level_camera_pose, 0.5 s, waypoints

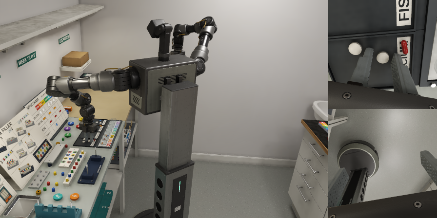R 132 644 2263, 0 100 0, 82 0 58, 110. L -443 1015 1722, 0 100 0, 93 0 -37, 29. Base. Camera 1932, 2 41 91, 100 -5 0
R533661816500600500582500558110 L389754681500600500593500463029 B500500500

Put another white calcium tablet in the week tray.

L389754681500600500593500463016
